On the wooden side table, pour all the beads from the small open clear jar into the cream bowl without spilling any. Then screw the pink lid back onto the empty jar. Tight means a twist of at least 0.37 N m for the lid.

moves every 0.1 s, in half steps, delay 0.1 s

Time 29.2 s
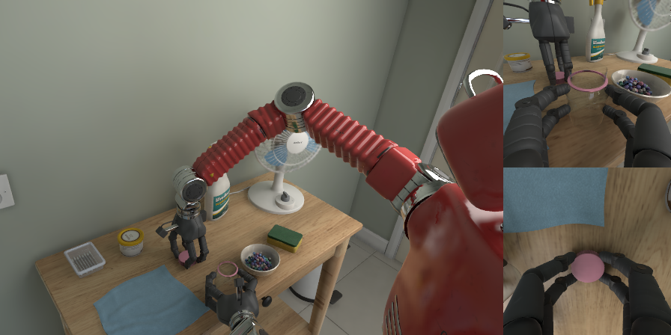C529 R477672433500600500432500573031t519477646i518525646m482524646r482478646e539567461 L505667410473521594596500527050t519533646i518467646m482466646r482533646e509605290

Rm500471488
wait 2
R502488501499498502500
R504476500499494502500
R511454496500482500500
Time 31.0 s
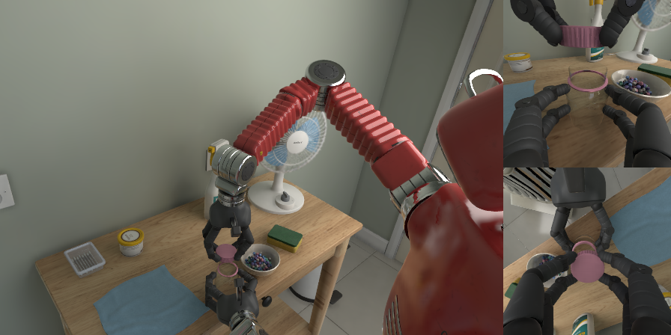C529 R504644411499600500403499475030t520478646i518524646m482523646r482478646e554554468 L505667410473521594596500527050t519533646i518467646m482466646r482533646e509605290

Ri501470488m501471488r501527489
Ri501470488m501471488r501527489
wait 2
Ri501470487m501471488r501527488
Rt498520492i501470487m501471488r501527488
Ri501470488m501471488r501527489
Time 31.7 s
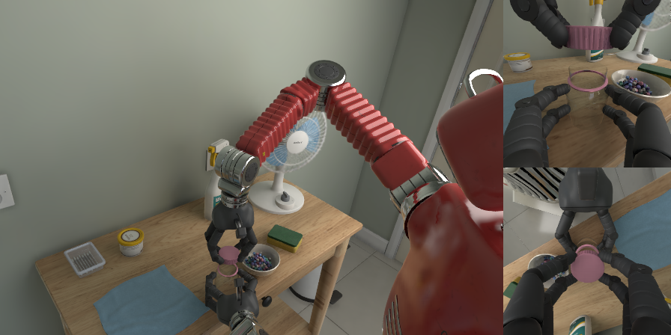C529 R505645410500600499404500472030t519478646i518524646m482523646r482478646e554554468 L505667410473521594596500527050t519533646i518467646m482466646r482533646e509605290

Ri501470488m501471488r501527489
Ri501470488m501471488r502527489
Ri502470488m502471488r502527489
R502502501i502470488m502471488r502527489
R502506501502500501500i502470488m502471488r502527489
R502508501i502470488m502471488r502527489
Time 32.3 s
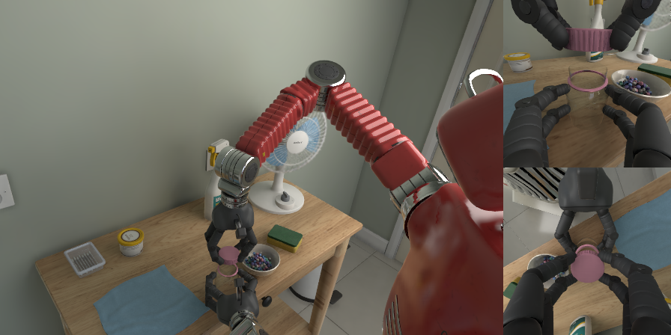C529 R505645410500600499404500472030t519478646i518524646m482524646r482478646e554554468 L505667410473521594596500527050t519533646i518467646m482466646r482533646e509605290

R502510501i502470488m502471488r502527489
R502510501501500498500i502470488m502471488r502527489
R501508503i502470488m502471488r502527489
R500508500i502470488m502471488r502527489
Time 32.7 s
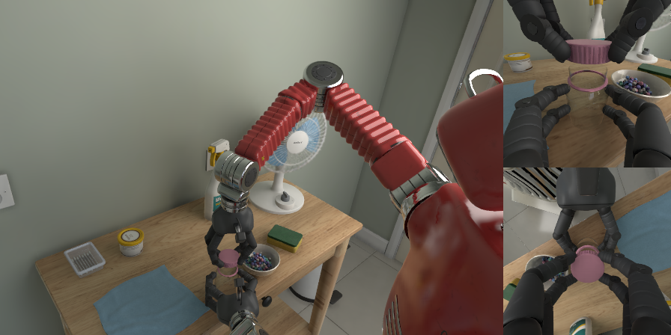C529 R505647410500600500404500472030t519478646i518524646m482524646r482478646e553554467 L505667410473521594596500527050t519533646i518467646m482466646r482533646e509605290

R500510500i502470488m502471488r502527489
R502510501i502470488m502471488r502527489
R503508499i502470488m502471488r502527489
R503508499i502470488m502471488r502527489
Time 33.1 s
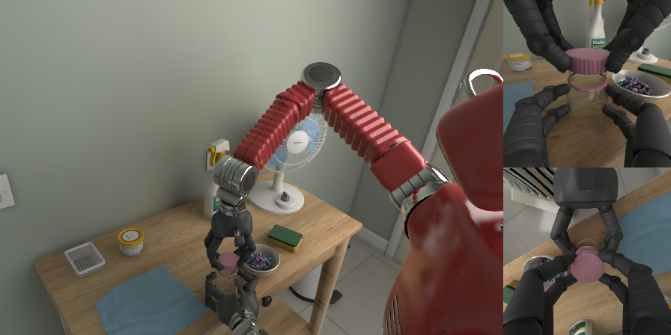C529 R505650410500600500404500472030t519478646i518524646m482524646r482478646e552555467 L505667410473521594596500527050t519533646i518467646m482466646r482533646e509605290

R500508500i502470488m502471488r502527489
R500510500i502470487m502471488r502527488
R502508501i502470487m502471488r502527488
R502504501i502470488m502471488r502527489
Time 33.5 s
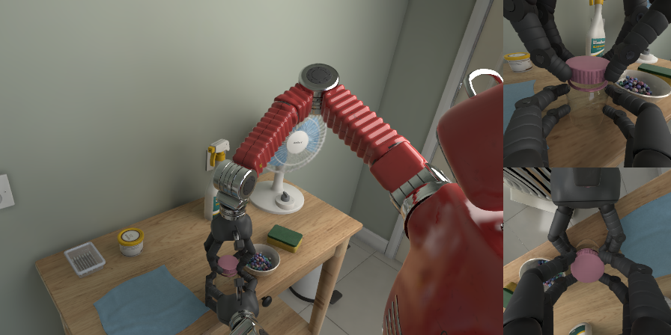C529 R505653410500600500404500472030t519478646i518524646m482524646r482478646e551556467 L505667410473521594596500527050t519533646i518467646m482466646r482533646e509605290

R502498501t499524490i502466484m502466484r502532485
Ri502465484m502466484r502532485
Ri502465484m502466484r502532485
Ri502465484m502466484r502532485
Ri502465484m502466484r502532485
Ri502465484m502466484r502532485
R503498499500506500500t499520492i502470488m502471488r502527489
R503498499500524500500i502470488m502471488r502527489
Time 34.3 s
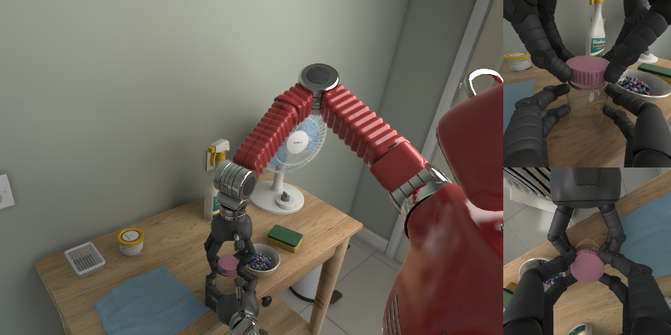C529 R505653410500600500404500472030t519478646i518524646m482523646r482478646e551556467 L505667410473522594596500527050t519533646i518467646m482466646r482533646e509604290

R503500499500544500500i502470487m502471488r502527488
R500500500500560500500i502470487m502471488r502527488
R500500500500570500500t499522491i502467485m502468486r502530487
R502500501500574500500t499525489i502464482m502465483r502534484
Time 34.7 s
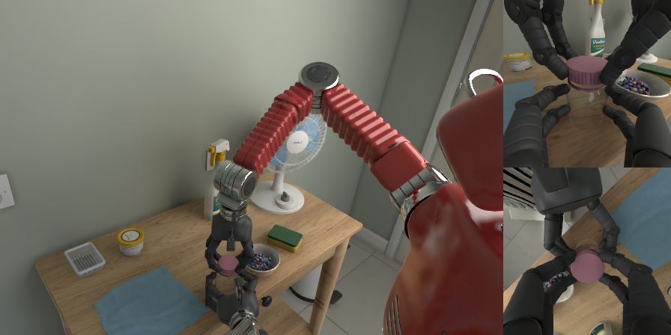C529 R505653410500600501400500502030t519478646i518524646m482523646r482478646e551555466 L505667410474522594596500527050t519533646i518467646m482466646r482533646e509604290

R503500499499576502500t499528487i502460480m502461480r502537481
R503500499499576502500i502460479m502461480r502538480
R501498498500576500500i502460479m502461480r502537480
R500500500500576500500i502460480m502461480r502537481
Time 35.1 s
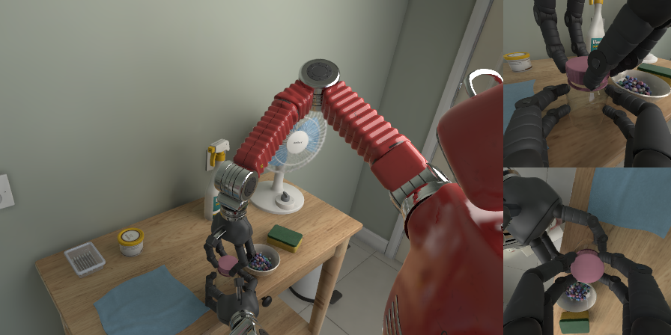C529 R505653410499600501416499554030t519478646i518524646m482523646r482478646e550553465 L505667410474522594596500527050t519533646i518467646m482466646r482533646e509604290

R500500500500578500500t499527488i502462481m502463481r502536482
R502498501500576500500i502462481m502463482r502536482
R500500500500576500500t498528487i502460480m502461480r502538480
R500500500499574502500t498525489i502464483m502465484r502534484
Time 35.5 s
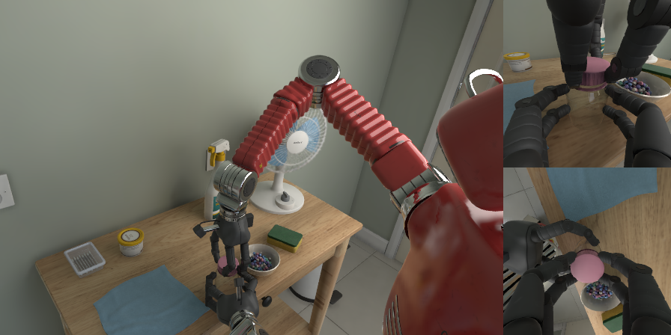C529 R505653410500600501458499591030t519478646i518524646m482523646r482478646e549550463 L505667410474522594596500527050t519533646i518467646m482466646r482533646e509604290

R502498501499574502500t498521491i503469487m503470487r503529487
R502498501500576500500t499526489i503464482m503464483r503534483
R500500500500578500500t499525489i503464483m503465484r503534484
R500500500500574500500t499520492i503471488m503472488r503527488
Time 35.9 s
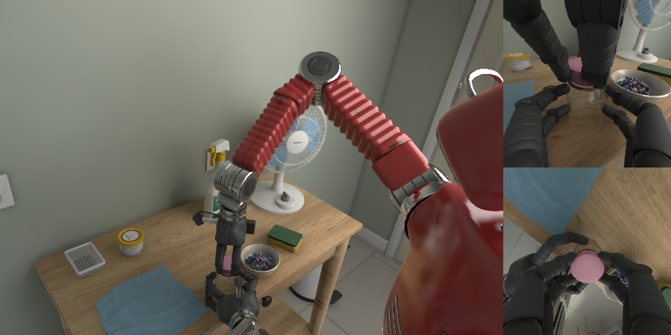C529 R505653410500600501513499599030t519478646i518524646m482523646r482478646e549548461 L505667410474522594596500527050t519533646i518467646m482466646r482533646e509604290

R502500501500574500500t499522491i503468486m503469487r503530487
R502500501500574500500t499525489i503464483m503465484r503534484
R502498501500576500500t499529487i503460480m503461480r503538480
R502500501500576500500i503460480m503461480r503538480
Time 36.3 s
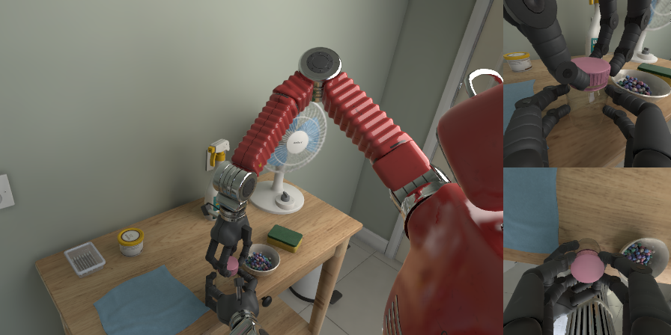C529 R505653410500600501563499577030t519478646i518524646m482523646r482478646e548545459 L505667410474522594596500527050t519533646i518467646m482466646r482533646e509604290

R500500500500576500500t499526489i503464483m503464483r503535483
R502500501500576500500t498521491i503469487m503470487r503529487
R502500501500576500500t498524490i503466484m503466484r503532485
R502500501500574500500t499527488i503462481m503463481r503536482
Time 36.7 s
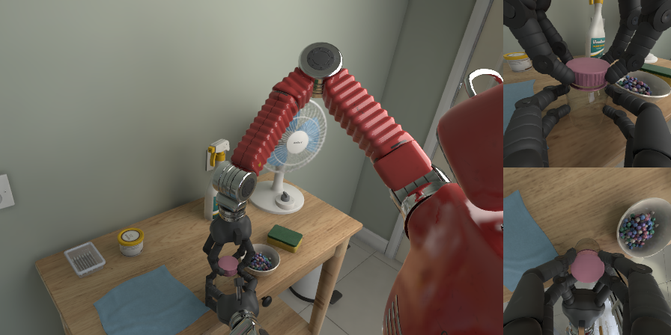C529 R504653410500600501595499531030t519478646i518524646m482523646r482478646e548542456 L505668410474522594596500527050t519533646i518467646m482466646r482533646e509604290

R502500501500574500500t499528487i503460480m503461480r503538480
R502498501500576500500i503460480m503461480r503538480
R503500499500576500500i503461480m503461480r503538480
R503500499500578500500t499526488i503463482m503463482r503535482
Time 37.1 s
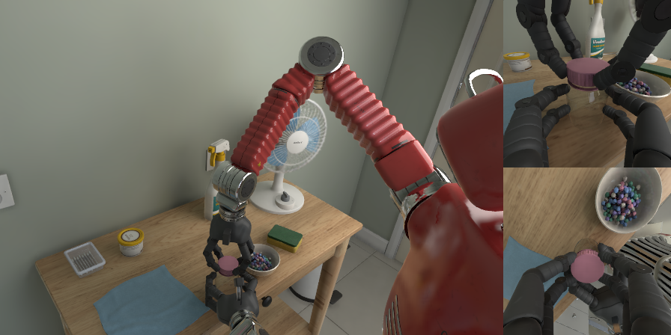C529 R504653410500600501597500476030t519478646i518524646m482523646r482478646e547538452 L505668410474522594596500527050t519533646i518467646m482466646r482533646e509604290

R502500501500576500500t499521492i503469487m503470487r503529488
R502500501498572499500t498524490i503466484m503466484r503532485
R502498501497566501500t498527488i503462481m503462481r503536482
R502500501500560500500t499528487i503460479m503461480r503538480
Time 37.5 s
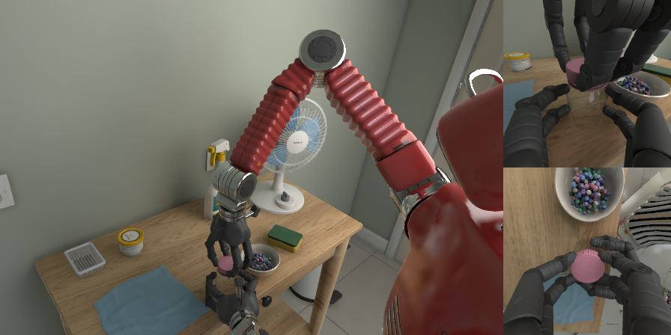C529 R504654410500600501569500428030t519478646i518524646m482523646r482478646e546534447 L505667410474522594596500527050t519533646i518467646m482466646r482533646e509604290

R503500499500556500500t499528487i503460479m503461479r503537480
R501500498500554500500i503461480m503461480r503537481
R502500501498554499500i503461480m503461480r503537481
R500498500500500500500i503461480m503461480r503537481 L500498500500500500500
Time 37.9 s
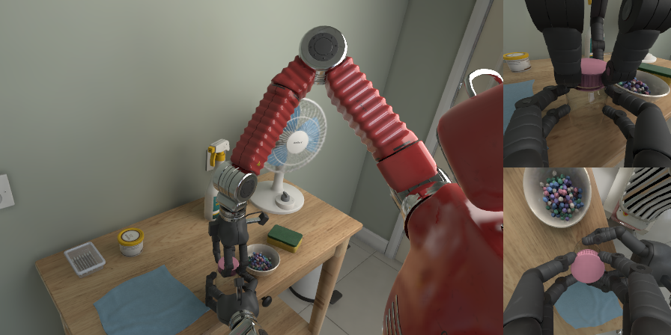C529 R505654410500600501534501406030t519478646i518524646m482523646r482478645e545532445 L505667410474522594597500526050t519533646i518466647m482465646r482533645e509604290

Ri503461480m503460480r503537481 L500498500i500543482r500459485
R502498501i503460480m503461480r503537481 Li500544482
Ri503460480m503461480r503537481
Ri503460480m503461480r503537481
